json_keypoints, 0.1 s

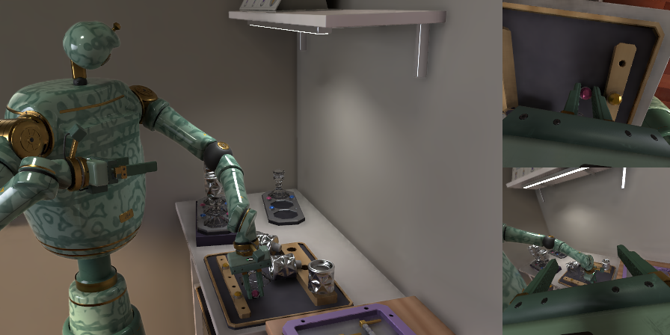R 393 -239 459, 39 92 -8, 92 -38 12, 110. L 530 42 25, 17 -4 -98, -81 -57 -12, 21. Base. Camera 1095 -1107 784, -42 86 -30, 90 43 -3
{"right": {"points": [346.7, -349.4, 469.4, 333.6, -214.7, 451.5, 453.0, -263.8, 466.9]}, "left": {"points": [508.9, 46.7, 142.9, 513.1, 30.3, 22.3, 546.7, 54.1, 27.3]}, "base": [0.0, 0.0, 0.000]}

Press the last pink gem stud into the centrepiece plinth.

{"left": {"points": [509.3, 46.6, 163.4, 522.2, 36.3, 44.1, 538.4, 47.8, 46.6]}, "base": [-0.1, 0.0, 0.000]}
